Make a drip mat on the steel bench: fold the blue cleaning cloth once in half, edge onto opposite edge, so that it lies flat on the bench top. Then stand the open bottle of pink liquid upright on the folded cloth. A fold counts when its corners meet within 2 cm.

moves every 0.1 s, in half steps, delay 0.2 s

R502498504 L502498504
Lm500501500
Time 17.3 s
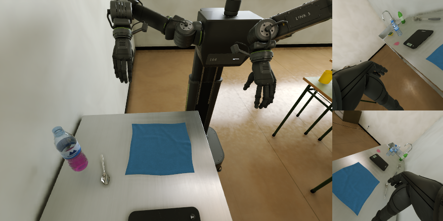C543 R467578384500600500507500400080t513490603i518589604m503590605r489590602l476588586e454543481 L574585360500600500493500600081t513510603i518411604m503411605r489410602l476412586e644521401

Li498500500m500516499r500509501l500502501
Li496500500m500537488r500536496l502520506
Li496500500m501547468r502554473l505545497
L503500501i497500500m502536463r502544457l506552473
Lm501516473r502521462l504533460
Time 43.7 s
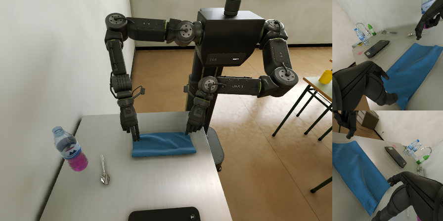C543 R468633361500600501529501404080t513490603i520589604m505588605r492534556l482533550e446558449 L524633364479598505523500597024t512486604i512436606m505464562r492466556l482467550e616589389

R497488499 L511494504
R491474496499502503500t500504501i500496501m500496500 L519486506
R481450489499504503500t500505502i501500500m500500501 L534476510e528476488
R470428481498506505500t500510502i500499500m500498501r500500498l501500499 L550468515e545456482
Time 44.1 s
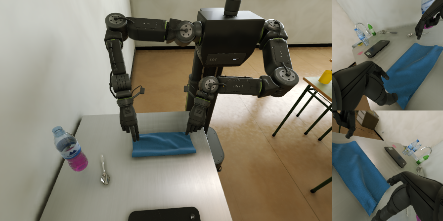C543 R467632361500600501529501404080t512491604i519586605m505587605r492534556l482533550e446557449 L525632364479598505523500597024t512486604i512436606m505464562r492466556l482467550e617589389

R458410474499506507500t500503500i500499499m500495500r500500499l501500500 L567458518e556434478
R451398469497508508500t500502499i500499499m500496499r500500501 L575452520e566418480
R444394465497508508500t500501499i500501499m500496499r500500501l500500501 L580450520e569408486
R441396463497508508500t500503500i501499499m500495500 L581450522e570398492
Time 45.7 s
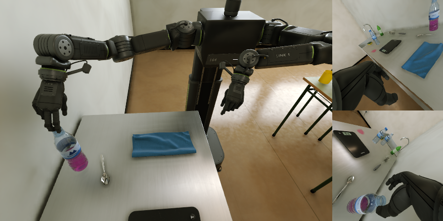C543 R421587331480598499508500400051t513509605i520575605m505571605r492534556l483533550e454569419 L558611372479598505523500597024t512486604i512436606m505464562r492466556l482467550e648553388

Rt500506500i500498500m500497500r500500499l500500499
R501498502t500499500i500498500m500499500
Rt500498500
R501500502i500498500m500501500
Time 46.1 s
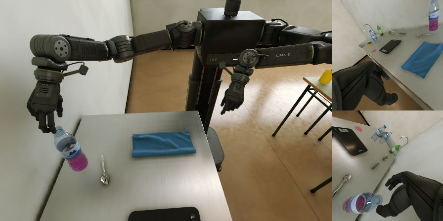C543 R420587331479598498507500400047t513511605i520572605m505569605r492534555l482533550e455569418 L558611373479598505523500597024t512486604i512436606m505464562r492466556l482467550e648553388

R496512502r500500501
R494526501
R492540502
R494546501
R499540503
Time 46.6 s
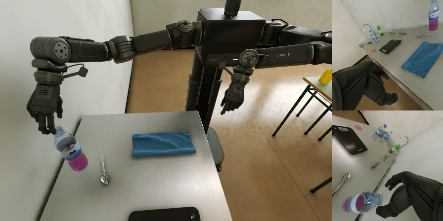C543 R419590330479598499507500400049t513508605i520570605m505570605r492534556l482533550e455570418 L558611373479598505524500597024t512486604i512436606m505464562r492466556l482467550e648553388

R502528504
R504514503
hold
R504500503
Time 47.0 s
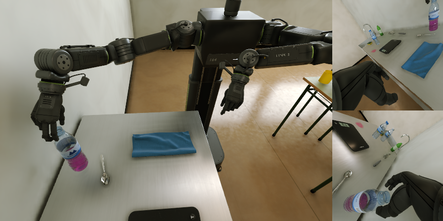C543 R418597330478598498507500400049t513508605i520570605m505570605r492534556l482533550e454572419 L558611373479598505524500597024t512486604i512436606m505464562r492466556l482467550e648553388

Rt500503500i500497500m500497500
Rt500505500i500495500m500495500
Ri500495500
Rt500504500i500495500m500495500
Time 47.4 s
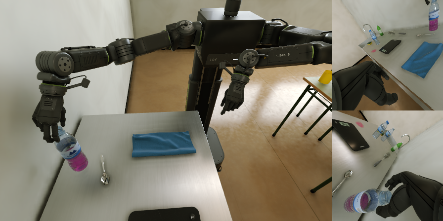C543 R418597330479598498507500400044t513511605i520568605m505568605r492534556l482533550e454573419 L558611373479598505523500597024t512486604i512436606m505464562r492466556l482467550e648553388

Rt500504500i500495500m500495500
Rt500504500i500495500m500495500
Rt500504500i500495500m500495500
Rt500504500i500495500m500495500
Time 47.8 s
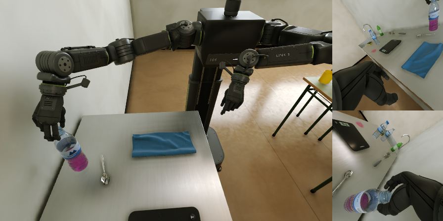C543 R418597330479598498507500400033t513515605i520562605m505561605r492534556l482533550e454573419 L558611373479598505524500597024t512486604i512436606m505464562r492466556l482467550e648553388

Rt500505500i500495500m500495500
Rt500505500i500495500m500495500
Rt500505500i500495500m500495500
Rt500501500i500495500m501500500
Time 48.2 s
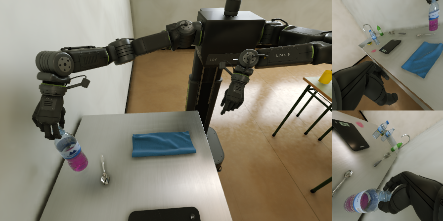C543 R418597330479598498507500400023t513520605i520556605m505556605r492534556l482533550e454573419 L558611373479598505523500597024t512486604i512436606m505464562r492466556l482467550e648553388

Ri500495500m500501500
Rt500506498i500498499m500497498r500500499
Rt501514497i499496498m499493498r500500498l500500499
Rr500500497l501500498
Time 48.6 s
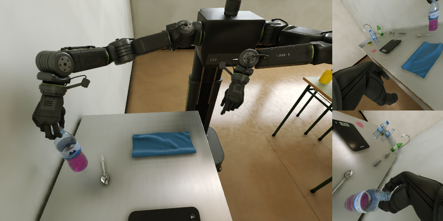C543 R418597330479598498507500400021t513520605i520552606m505556605r492534556l482533550e454573419 L558611373479598505523500597024t512486604i512436606m505464562r492466556l482467550e648553388

R502496504t501514497i499495498
R502490504i499494498m500493497r500500498l501501498
R502482504t501513496i499493498m500492497r500500498l501500498
R504468503r500500498l500500498
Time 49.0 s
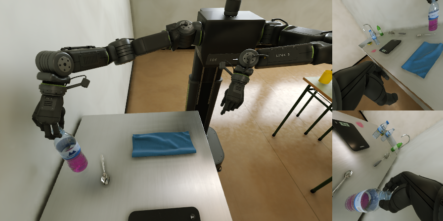C543 R418597330479598498507500400019t513522605i520553605m505555606r492534553l483533548e454573419 L558611373479598505524500597024t512486604i512436606m505464562r492466556l482467550e648553388

R504460504t501515496i499492498m500491497r500500498l500500498
R504462504t501517495r500500498l500500498
R504468504t501518494i499491497m500490496r500500498
R504478503r500500498l500501498
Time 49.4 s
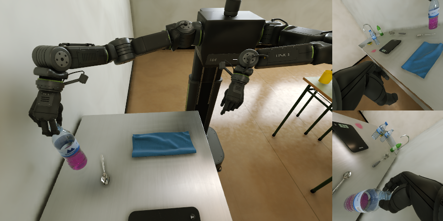C543 R418592330479598498507500400019t514522605i520553605m505555606r492534550l482533545e455571418 L558611373479598505524500597024t512486604i512436606m505464562r492466556l482467550e648553388

Rr500501498
hold
hold
hold
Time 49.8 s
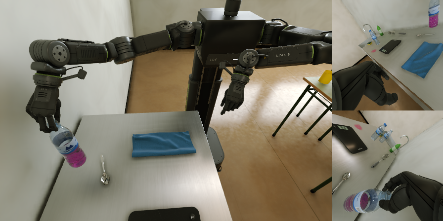C543 R418590330479598498507500400018t514522604i521552605m506555606r492534548l482534543e455570417 L558611373479598505523500597024t512486604i512436606m505464562r492466556l482467550e648553388

Rr499501499l500501500
R503496505
hold
hold
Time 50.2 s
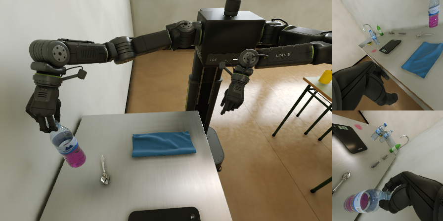C543 R418590330479598498507500400018t514522604i521552605m506555606r491535547l482535543e455570417 L558611373479598505524500597024t512486604i512436606m505464562r492466556l482467550e648553388

R505496506
R513492507
R523488511
R542482517
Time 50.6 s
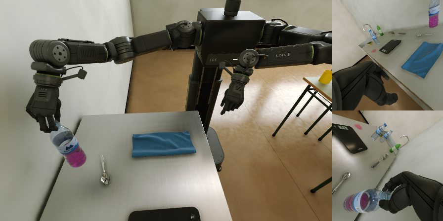C543 R419590330479598498507500400018t514522604i521552605m506555606r491535547l482535543e455570418 L558611373479598505523500597024t512486604i512436606m505464562r492466556l482467550e648553388

R562480525
R585480531
R601484536
R615488541
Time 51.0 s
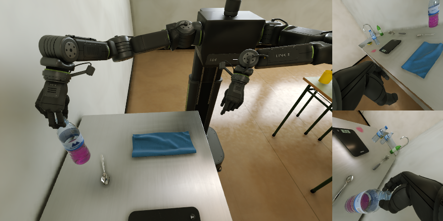C543 R427587333478598498507500400018t514522604i521552605m506555605r491535547l482535543e452570424 L558611373479598505524500597024t512486604i512436606m505464562r492466556l482467550e648553388

R620492543
R623496544
R624498543
R624498543
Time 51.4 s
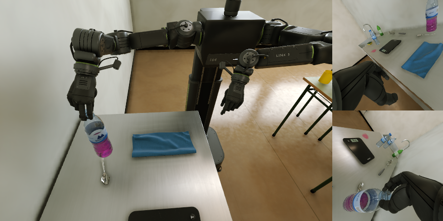C543 R447586340478597498507500400018t514522604i521552605m506555606r491535547l482535543e448568434 L558611373479598505523500597024t512486604i512436606m505464562r492466556l482467550e648553388

R620498543
R607498538
R592498532e502502490
R581496528e503492487 Le498500501
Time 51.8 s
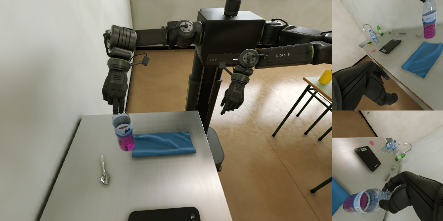C543 R468586347478597498507500400018t514522604i521552605m506555606r491535547l482535543e448566437 L558611373479598505524500597024t512486604i512436606m505464562r492466556l482467550e648553388

R578496526e503480487 Le496500502
R576498527e503474487 Le496500502
R574500528e504470487 Le498500501
R572510527e507472487
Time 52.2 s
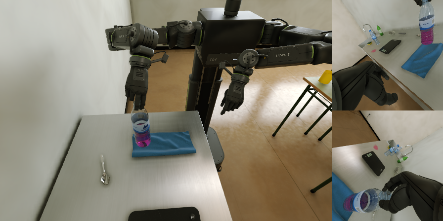C543 R481587351478598498507500400018t514522604i521552605m506555605r491535547l482535543e448564435 L558611373479598505523500597024t512486604i512436606m505464562r492466556l482467550e648553388

R569520526e506478486
R558532522
R541538515
R523536511
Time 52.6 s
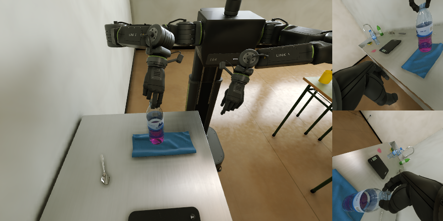C543 R493590355478598498507500400018t514522604i521552605m506555606r491535547l482535543e449560433 L558611373479598505523500597024t512486604i512436606m505464562r492466556l482467550e648553388

R513530507
R506520504
R504512503
hold
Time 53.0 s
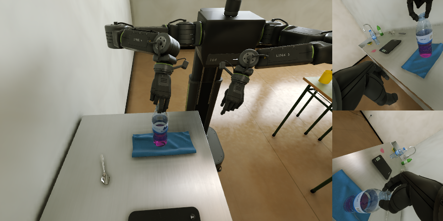C543 R496596356478598498507500400018t514522604i521552605m506555605r491535547l482535543e449561432 L558611373479598505523500597024t512486604i512436606m505464562r492466556l482467550e648553388

hold
hold
R502500504t500514496i498493498m499492496r500501500
Rt500506499i499498499m500497499
